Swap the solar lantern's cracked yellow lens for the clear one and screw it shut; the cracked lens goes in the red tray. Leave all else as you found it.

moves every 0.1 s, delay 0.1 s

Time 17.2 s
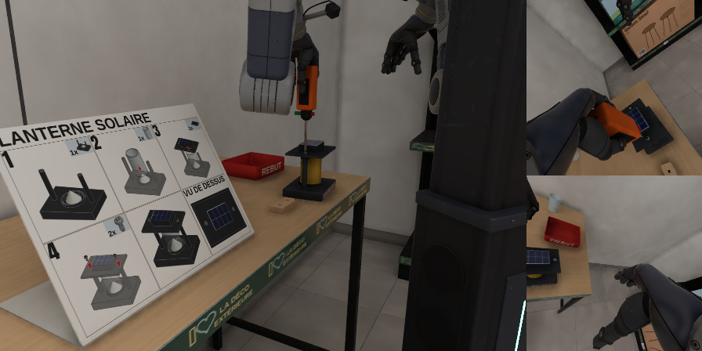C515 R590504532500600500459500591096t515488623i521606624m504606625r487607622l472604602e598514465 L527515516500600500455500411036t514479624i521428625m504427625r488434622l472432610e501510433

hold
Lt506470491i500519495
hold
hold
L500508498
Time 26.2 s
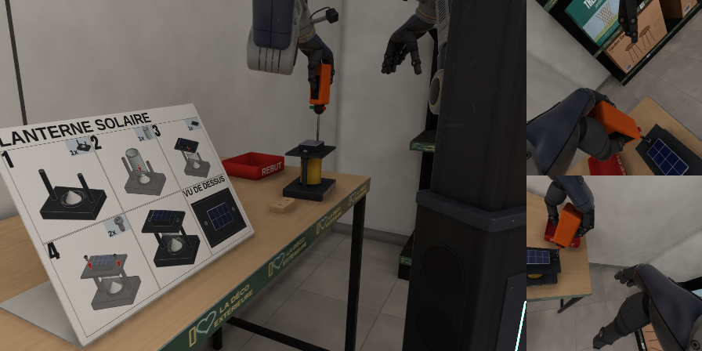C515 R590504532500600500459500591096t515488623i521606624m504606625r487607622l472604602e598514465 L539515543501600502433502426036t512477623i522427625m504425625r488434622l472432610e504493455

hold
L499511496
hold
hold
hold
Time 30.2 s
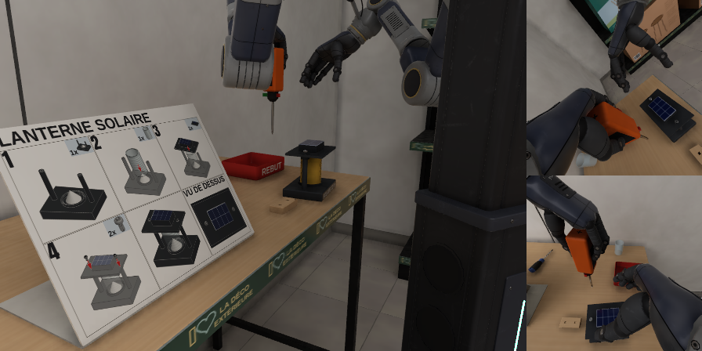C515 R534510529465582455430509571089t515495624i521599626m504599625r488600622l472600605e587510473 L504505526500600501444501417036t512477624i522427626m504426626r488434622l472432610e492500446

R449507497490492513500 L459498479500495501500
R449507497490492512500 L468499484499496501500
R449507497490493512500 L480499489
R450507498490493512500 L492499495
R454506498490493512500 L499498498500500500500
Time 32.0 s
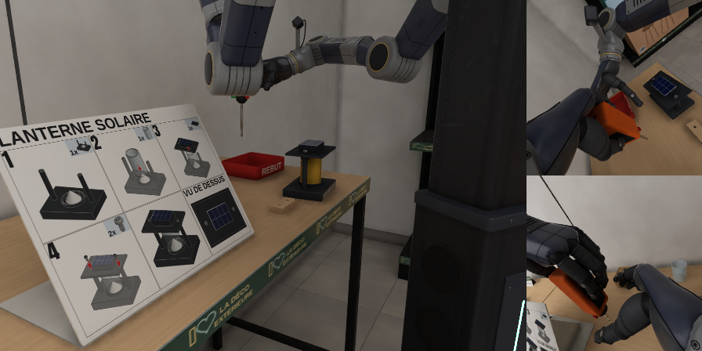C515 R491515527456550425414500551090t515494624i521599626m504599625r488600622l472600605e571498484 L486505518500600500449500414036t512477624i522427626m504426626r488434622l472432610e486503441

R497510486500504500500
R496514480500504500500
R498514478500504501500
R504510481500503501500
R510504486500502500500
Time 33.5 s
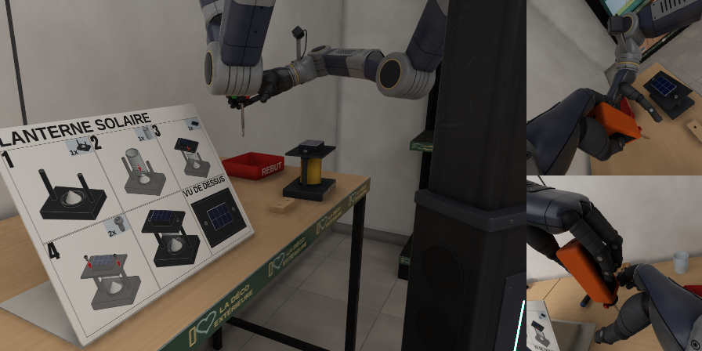C515 R489521519450550429418500557088t515494624i521596626m504599625r488600622l472600605e574506473 L486505518500600500449500414036t512477624i522427626m504425626r488434622l472432610e486502441

hold
hold
Ri499501500
hold
R502500499
R505501497
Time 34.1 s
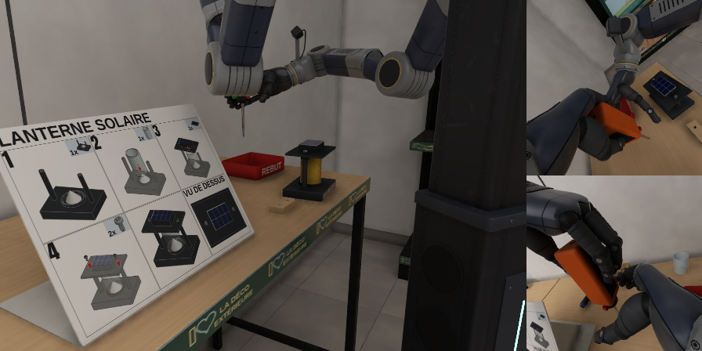C515 R489521519450550429418500557090t515494624i521599626m504599625r488600622l472600605e574506473 L486505518500600500449500414036t512477624i522427626m504425626r488434622l472432610e486503441

R509501494
R512500492
R512499492
R510499493
R508499494i501498500
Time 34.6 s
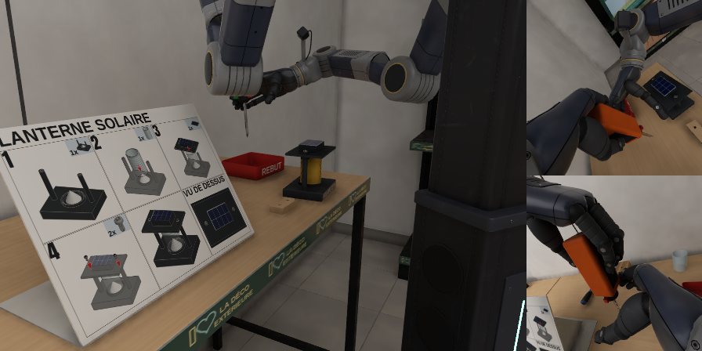C515 R493522516450550429418500558091t515494624i520601625m504599625r488600622l472600605e576509470 L487505518500600500449500414036t512477624i522427625m504425626r488434622l472432610e486503441

R508499494
R503498498i501495501
R494499503
R487499507i501495502
R485500509i501495501
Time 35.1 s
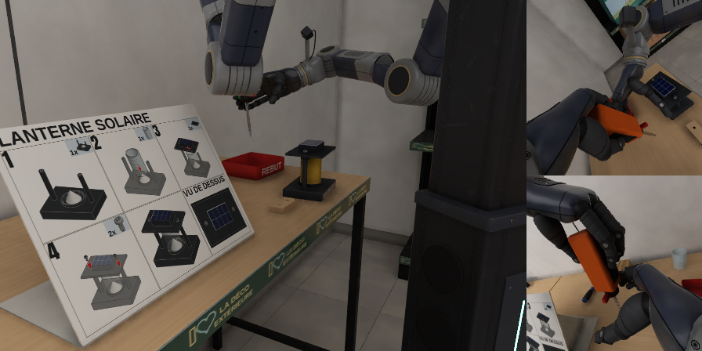C515 R494522515450550429418501557090t515494624i521601625m504599625r488600622l472600605e577509469 L487504518500600500448500414036t512477624i522427625m504425626r488434622l472432610e486502441

R488500507i501498501
Ri500501500
R500499499501500500500i499503500
Ri499502499
hold
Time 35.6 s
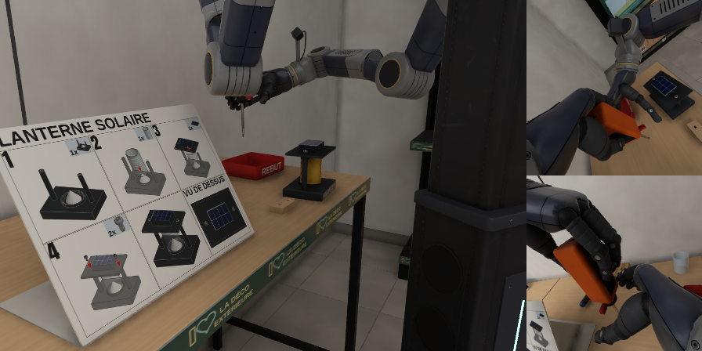C515 R489522519451550429418500557089t515494624i521599626m504599625r488600622l472600605e574506473 L486505518500600500449500414036t512477624i522427625m504425626r488434622l472432610e486503441

hold
R503496504 L495499493500497500500
R506493510 L489500485500494500500
R511488516 L479501474500490500500
R513485520 L472501465500486501500
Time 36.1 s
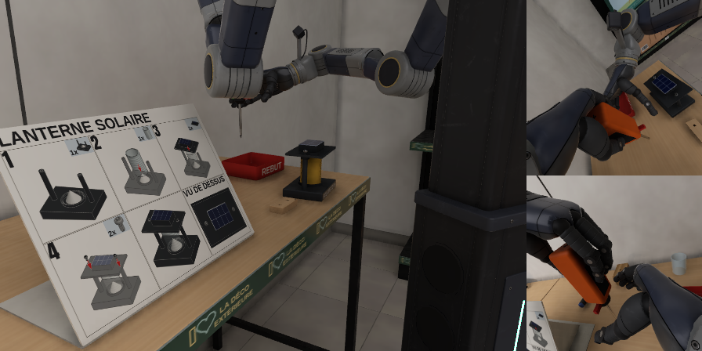C515 R491521521450550429418500557090t515494624i521599625m504599625r488600622l472600605e574505475 L484505516500600500452500412036t512477624i522427625m504425626r488434622l472432610e486504439

R512486518 L468501460501484501500
R509490511t500506500i500495500m500496500r500496500 L467502459500484501500
R507496505502500499500i500489500m500490500r500489500l501494503 L466503459500483500500
R508501501505499497500t500506500i500495500m500495500 L466503459500483500500
R513505499509498495500t500506500i500495500m500495500r500495500l500492503 L466502462500483501500
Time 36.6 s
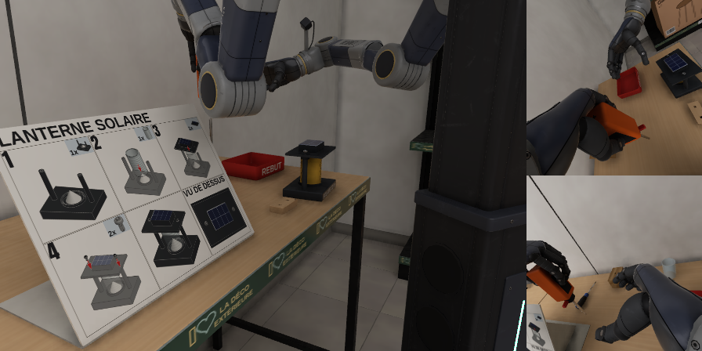C515 R496516529451551430418500557080t515499624i521593625m504594625r488595622l472598605e574502481 L466507496499600501480501402036t512477624i522427625m504425626r488434622l472432610e487511426

R518507498512498494500t500506501m500499500r500498500 L465502466500482501500
R520509498514497493500t500515500i500492500m500496499l500498501 L466503473500482501500
R521509498515497492500t500504500i500498500m500499500 L468503481499482501500
R521510499515497492500t500497500i500501500m500499500 L469502490499482501500
R521510498515497492500 L469502498500482501500
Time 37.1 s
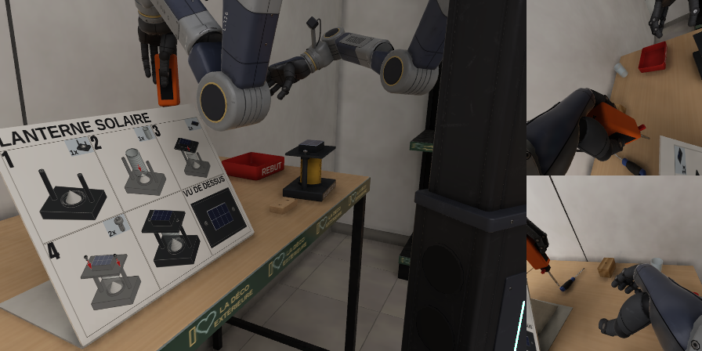C515 R505521529461571441416498553060t515512625i521585625m504589625r488589622l472591608e578505478 L447509480498600501513501401036t512477624i522427625m504425626r488434622l472432610e487514419

R521510498515497492500 L471502507501482501500
R521510498515497492500 L473502515501482501500
R521510498515497492500 L475503524500482501500
R521510498515497492500 L476502532500482501500
R521510498515497492500 L477502539500482502500
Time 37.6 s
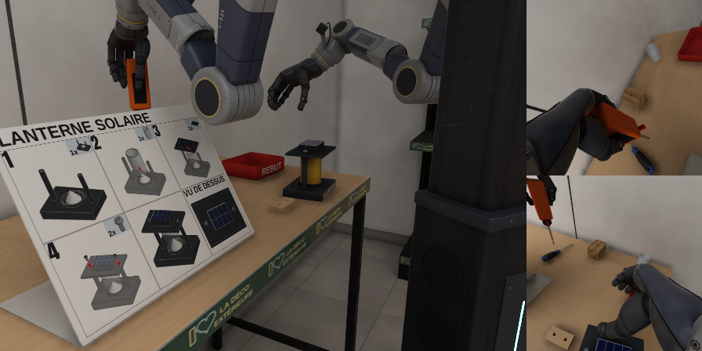C515 R517527529477590463412497548068t515505625i521588625m504589625r488589622l472591609e584510472 L430512486497600500546501411036t512477624i522427625m504425626r488434622l472432610e484511423

R521511497515497492500 L479502546501482502500
R521512497515497492500 L481501549501483502500
R521513498515497492500 L482501549501483501500
R519517497514497492500 L482501549501483501500
R517522497512498493500 L482502549501484502500
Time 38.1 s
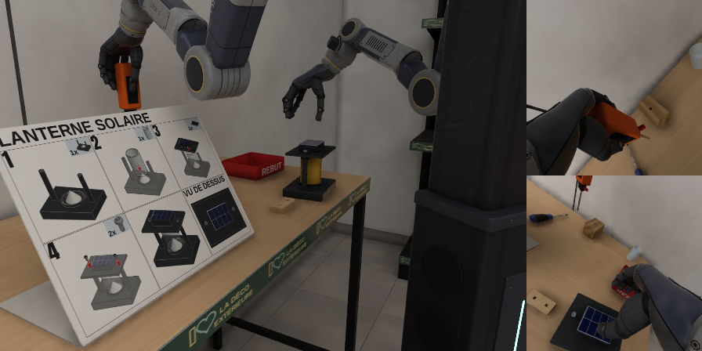C515 R528534529493599489410498543068t515505625i521588625m504589625r488589622l472591609e590514463 L418514510496600499573502431036t512477624i522427625m504425626r488434622l472432610e479502438

R510521498507499496500 L484506546501485502500
R504517499 L486511540501487502500
R501510499 L492515525501492501500
L498515509501497501500
L502509500
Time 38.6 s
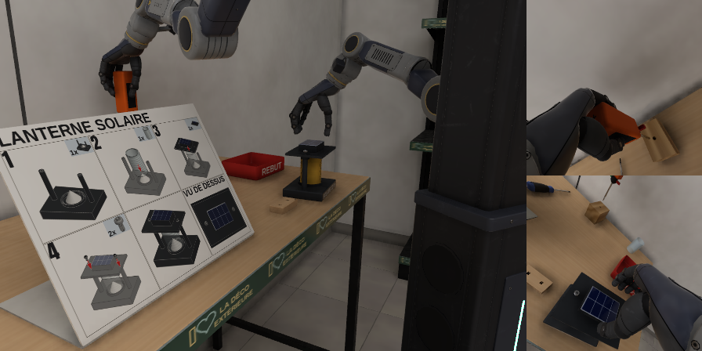C515 R533544529500600500409500541068t515505625i521588625m504589625r488589622l472591609e593516457 L410520532495600498587503451036t512477624i522427625m504425626r488434622l472432610e474486452

hold
L502498498
Lt503470490i499518496m501513496
hold
hold
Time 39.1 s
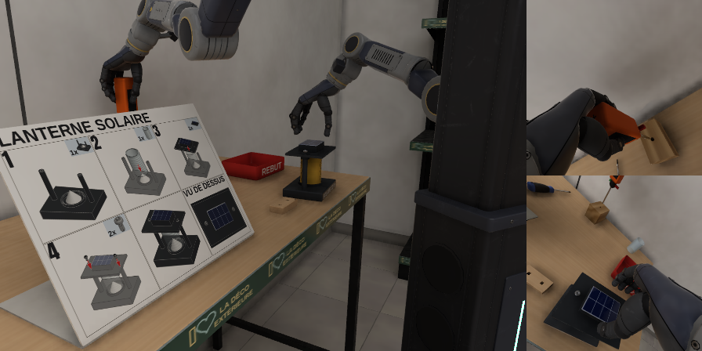C515 R533544529500600500409500541068t515505625i521588625m504589625r488589622l472591609e593516456 L410523532495600499587504452036t511477624i522427626m504425626r488434622l472432610e474487452

R501504499500499500500 L501502500
R501509499t500502500i500496500m500496500r500496500l500496501 L501507500
R502514499t500503500 L502512499
R502517499i500495500m500495500r500495500l500496500 L502515499
R501515499t500503500i500495500m500495500r500495500l500496500 L501520499
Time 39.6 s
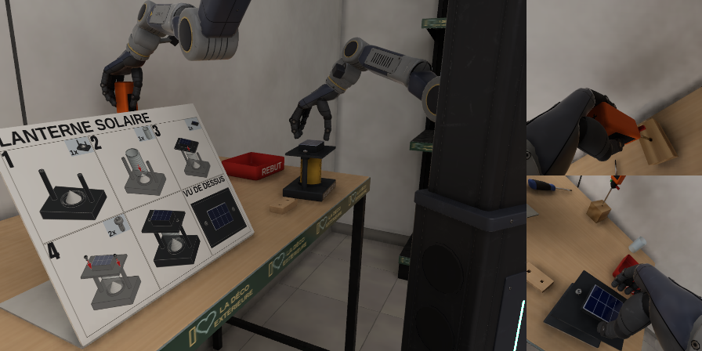C515 R533548529500600500408500540063t515507625i521585625m504586625r488586622l472587610e593517456 L410527533495600498587504452036t511477623i522427626m505425626r488434622l472432610e474487452

R501511499t500503500i500495500m500495500r500495500l500496500 L501524498
R501505499t500503500i500495500m500495500r500495500l500496500 L501525498
R501501499t500503500i500495500m500495500r500495500l500496500 L501523498
Rt500503500i500495500m500495500r500495500l500497500 L501517498t505470490
Rt500504500i500495500m500495500r500495500l500496500 L502512498t504477494i499514497m500510497
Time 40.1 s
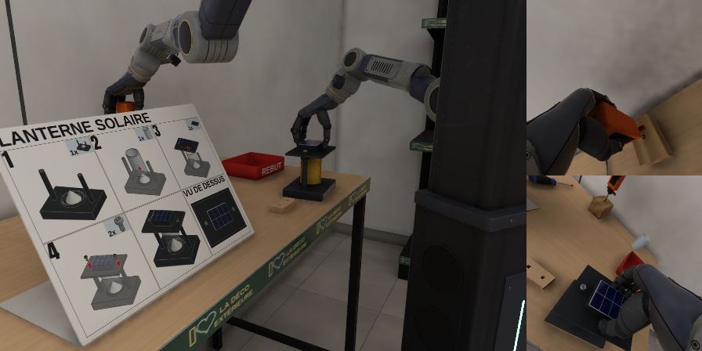C515 R533553529500600500408500540052t515511625i521577625m504578625r488578622l473581610e594517455 L410540533495600498587504452036t511477623i522427626m505425626r488434622l472432610e474488451

Rt500504500i500501500m500495500r500495500 L502505499t501492498i500505499m500503499
Rt500505500i500497500m500499500r500497500l500494500 Lt499501500i500499500m500499500r500499500l500499500
Rt501518497i500491498m500496498l500495500 Lt499502500i500498500m500498500r500497500l500497500
Rt502530493i500484496m500493497r500496499 Lt500503500i500497500m500497500r500496500l500496500
Rt503533491i500483496m500491497r500494499 Lt500503500i500496500m500496500r500495500l500495500
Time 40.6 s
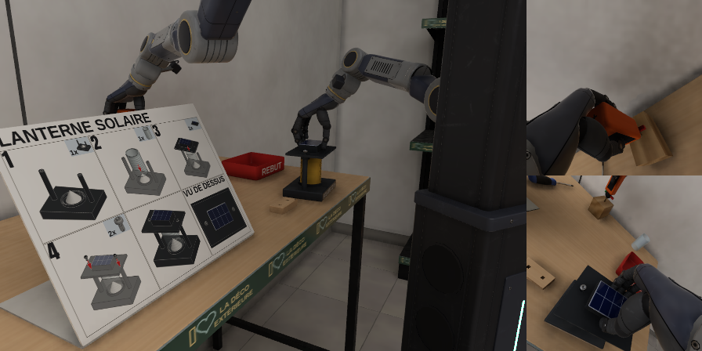C515 R533553529500600500408500540046t515514625i521575625m504575625r488575622l472573610e594517455 L410544533495600499587504452040t511480624i522425626m505424626r488433622l472431610e474488451

Rt502534491i499481496m500488497l500498500 Lt502511500i500490499m500490499r500485500l500485500
Rt502533491l500497500 Lt503511500i499491499m499492499r500485500l500484500
Lm499496500
Lt502503500m499500500l501497499
hold
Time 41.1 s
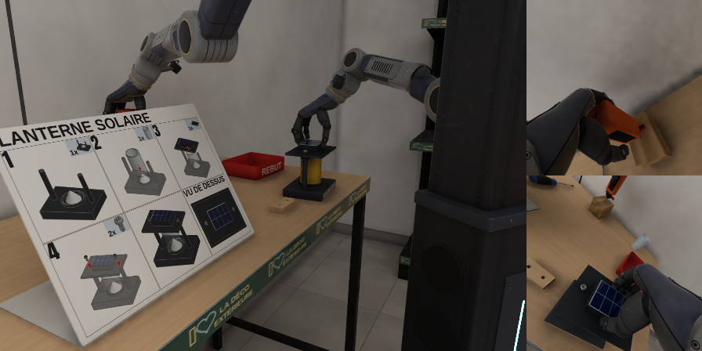C515 R533553529500600500408500540044t515516624i520575625m504575625r487575622l472570610e594517455 L410544533495600499587504452062t514491624i521415625m504414625r488416622l472412610e474488451

Lt501500501
R501499499500500500500
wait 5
L501498498
R502499499
hold
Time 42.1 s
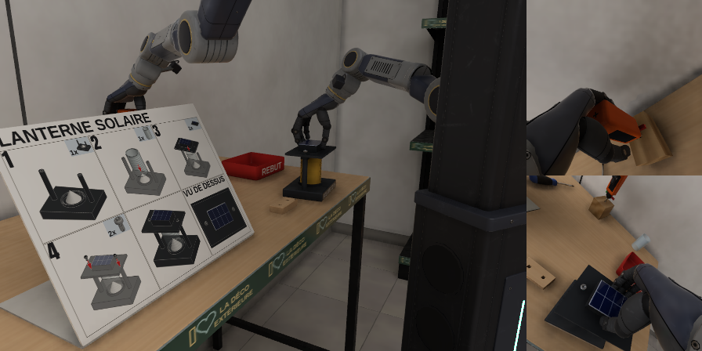C515 R533553529500600500408500540044t516516624i520575625m504575625r487575622l472570610e594517455 L410544533495600499587504452062t515492625i521414625m504415625r488415622l473412609e474488451

hold
R501496499 L502498498
R501492499
R501490499
R502491499
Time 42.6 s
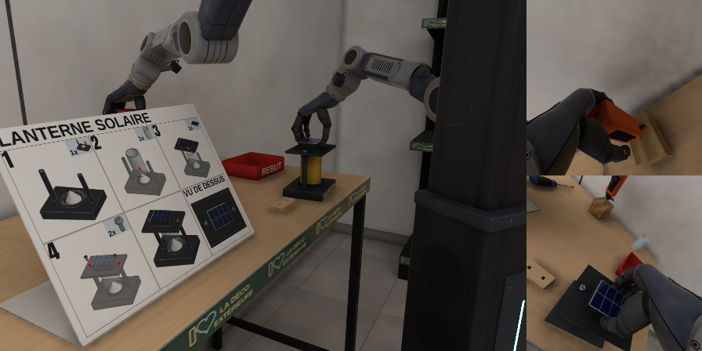C515 R533551529500600500408500540044t516516624i520575625m504575625r487575622l472570610e594517455 L410543532495600498587504452062t515492625i521414625m504415625r488415622l473412609e474489451

R501491499t500533491i500480495m501489497r501494498
R500491499
R500494499
hold
hold
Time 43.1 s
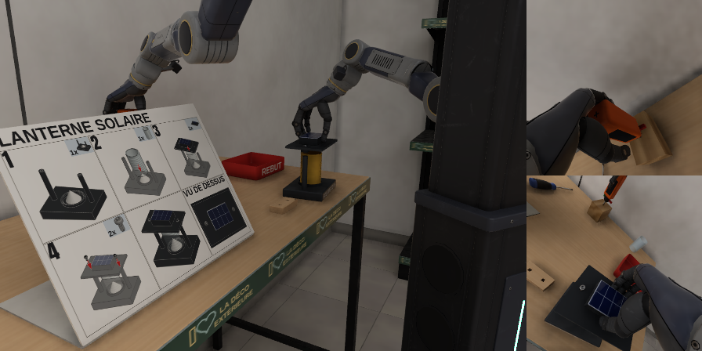C515 R533548529500600500408500540044t516515625i520574625m504574625r488574621l472570610e594517456 L410543532495600498587504452062t515492625i521414625m504415625r488415622l473412609e474489451

R501492500 L501491499
R504485501 L501481499
R517482507t498533491r500495499 L501469499
R530483512 L502461498t500504500i500496501m500495500r500495500l500496499
R539484517 L505457499t500507500i500494501m500493500r500492500l500494498
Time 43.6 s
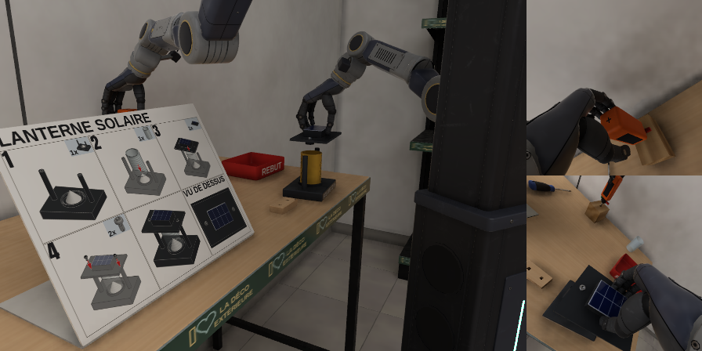C515 R538542531500600500408500540044t515515625i520574625m504574625r487574621l472570610e593516457 L410534532495600499587504452063t515492625i521414625m504414625r488414622l473412609e475489451

R543487519 L511460499499501500500i500495500r500494500
R543488520 L527476499499503500500
R543488520 L544495499500504499500
R543487519 L552507498500504499500
R543488519 L553509498500505499500
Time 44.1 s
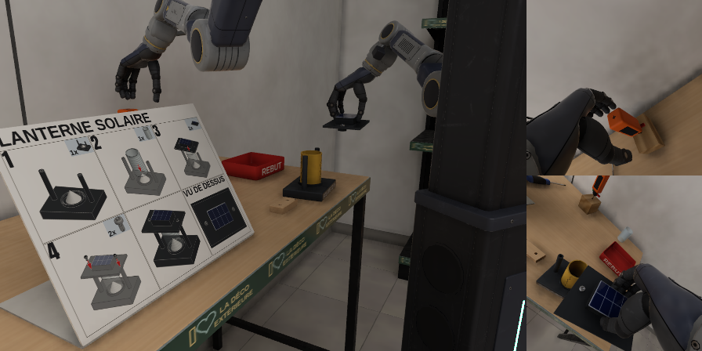C515 R561536541500600500408500540044t515515624i520574625m504574625r487574621l472570610e595515463 L424522532495600499585504448076t515499625i521408625m504408625r488408622l473406607e480492450

R541488518 L552510498500505499500
R538489517 L552510498500505499500
R528492512 L551510498499505499500
R518494507 L551510498499505499500
R508496503 L551511498500505499500
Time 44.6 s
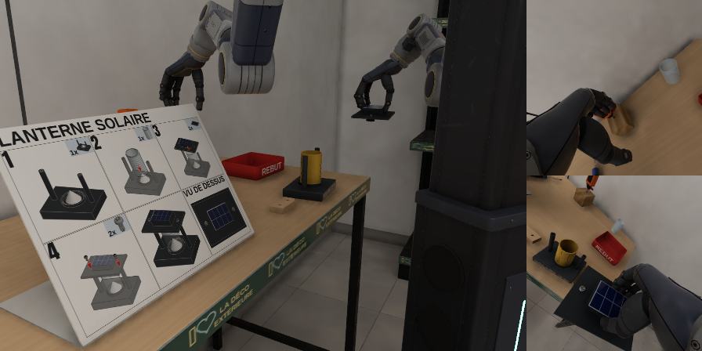C515 R580531550500600500408500540044t515515624i520574625m504574625r487574621l472570610e598511473 L452527531496600499580503440076t515499625i521408625m504408625r488408622l473406607e491502443

L551510498500505499500
L551510498500504498500
L551510498500504498500
L551510498500505499500
L550510499500505499500
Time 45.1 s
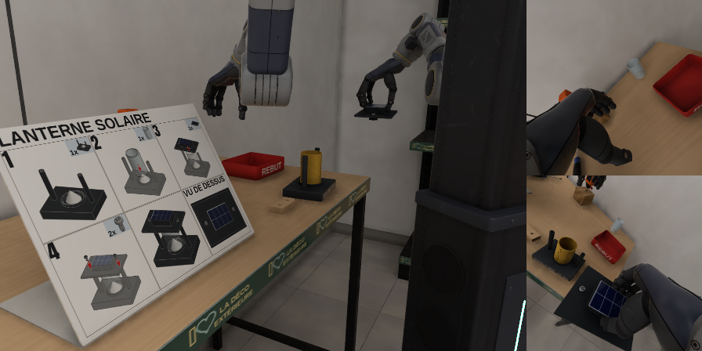C515 R581530551500600500408500540044t515515624i520574625m504574625r487574621l472570610e599510475 L480533530497600499575501434076t515499625i521408625m504408625r488408622l473406607e500507438

L551509499500505499500
L551510498500505499500
Rt501533491r501495499 L551510498500505499500
L550509498500505499500
L550509498500505499500
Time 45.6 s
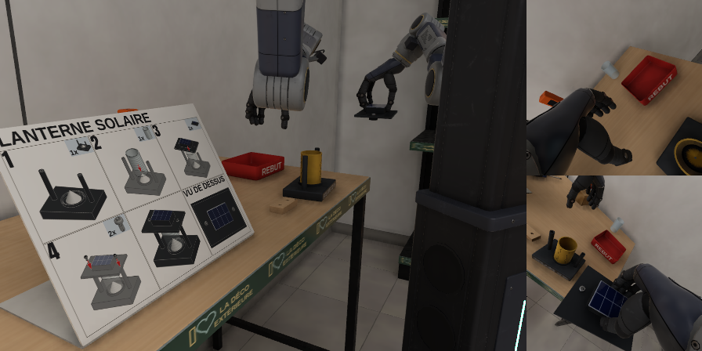C515 R581530551500600500408500540044t515515624i520574625m504574625r488574621l472570610e599510475 L509539530498600499568501427076t515499625i521408625m504408625r488408622l473406607e507508436

L550510498500505499500
L546515498500504499500
L539520498500504499500
L523520499
L507518498
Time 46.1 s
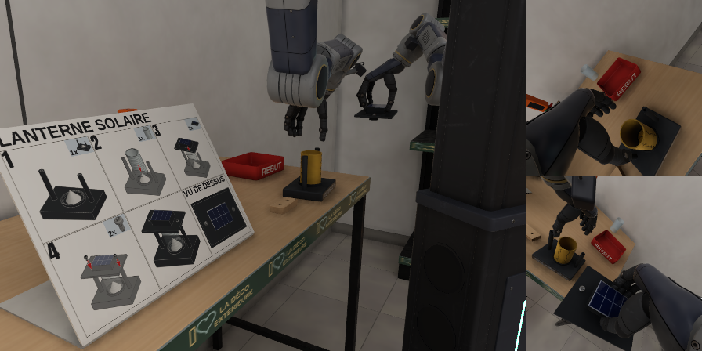C515 R581530551500600500408500540044t515515624i520574625m504574625r488574621l472570610e599510475 L533547529499600499562500422076t515499625i521408625m504408625r488408622l473406607e514507437

L500510498501500499500
hold
L499499499
hold
hold
hold
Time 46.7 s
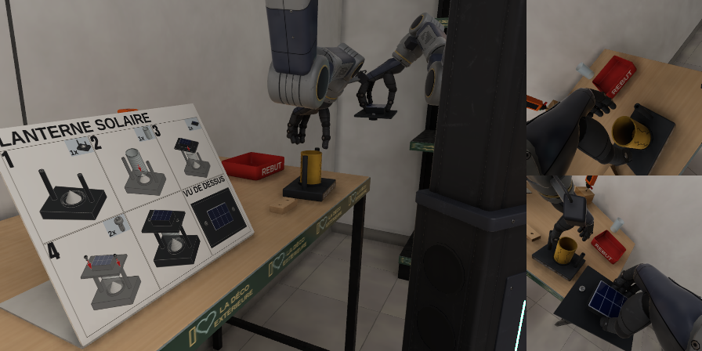C515 R581530551500600500408500540044t515515624i520574625m504574625r488574621l472570610e599510475 L534551529500600500562500422076t515499625i521408625m504408625r488408622l473406607e515507437

R499499498 L498499498
L497499498
hold
R499498498t502533491
hold
hold
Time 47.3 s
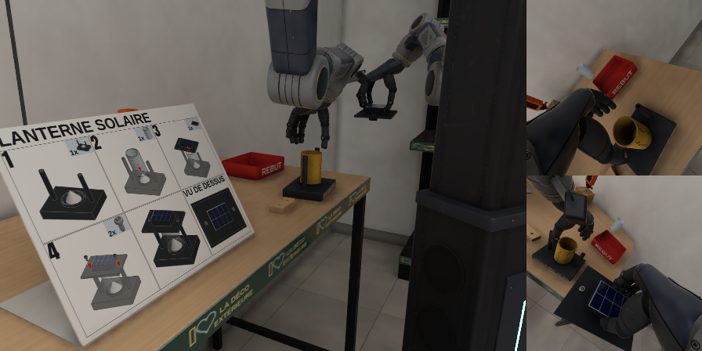C515 R581530550500600500408500540044t515515624i520574625m504574625r488574621l472570610e599511475 L533551529500600500562500422076t515499625i521408625m504408625r488408622l473406607e514507436

L500506498t500496500i500504500m500504500r500504500l500503502
L500513497
L499521497t500499500i500501500m500501500
L499525498t500495500i500503500m500501500r500506500l500506501
L500522498t500498500i500504500m500503500r500503500
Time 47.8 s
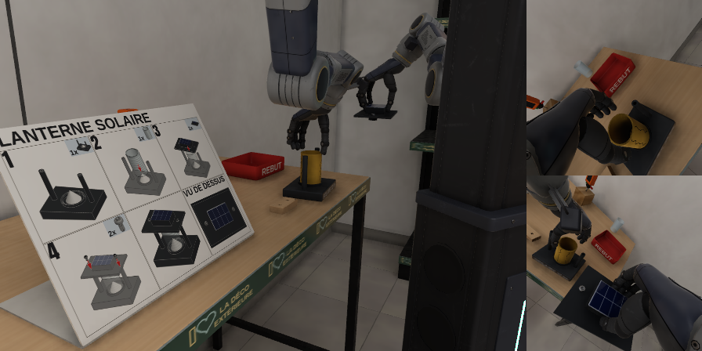C515 R581530550500600500408500540044t515515624i520574625m504574625r488574621l472570610e599511474 L533557529500600500562500422070t515496625i521411625m504411625r488411622l472409608e514507436

L500514499t500497500i500505500m500505500r500505500l500506500
L499506499t500497500i500505500m500505500r500505500l500505500
Li500505500m500505500r500505500l500505500
Lt500496500i500505500m500505500r500505500l500505500
Lt500496500i500505500m500505500r500505500l500505500
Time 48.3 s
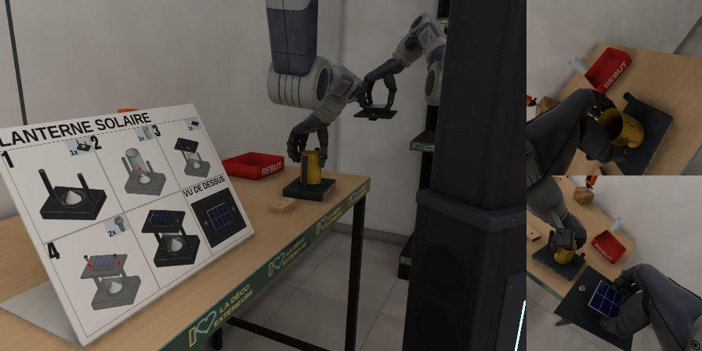C515 R581530550500600500408500540044t515515624i520574625m504574625r488574621l472570610e599511474 L533564529500600500562500422059t515491625i521418625m504417625r488419622l472419609e514507436

Lt500496500i500505500m500505500r500505500l500505500
Lt500501500i500499500m500505500r500505500l500505500
Li500499500m500502500r500505500l500505500
Lt500492499i500504499r500502500l500499500
Lt501482498i500509499m500503499l500498500
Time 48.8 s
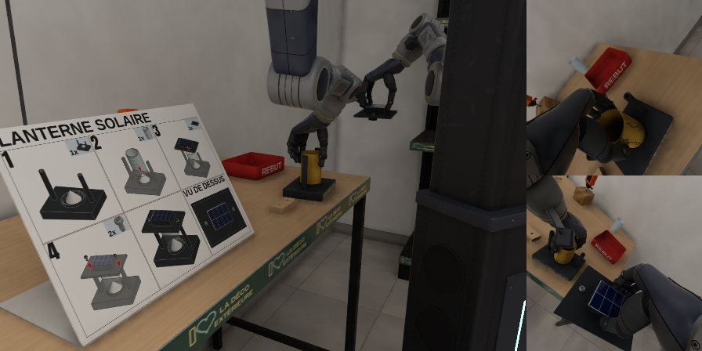C515 R581530550500600500408500540044t515515624i520574625m504574625r488574621l472570610e599511474 L533564529500600500562500422055t515491625i521420625m504422626r488427622l472427609e514507436

Lt501478497i499511499m500505499r500499500
L500498498i499511499m500506498
L500493499t501479497i499514498m501509498r500502500l500502500
L500485499
L499474499
